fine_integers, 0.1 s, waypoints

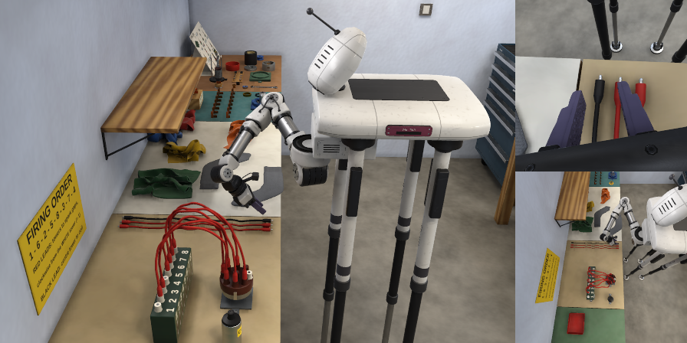R 416 -89 76, -63 -18 -76, -29 96 1, 36. Base. Camera 344 1630 1202, 4 -87 -49, -100 -5 0
41614,-8855,7592,3554,-24056,1167,3631,0,0,0

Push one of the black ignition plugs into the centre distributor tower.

40449,-9846,6789,1946,-23485,656,3631,41,-36,-5
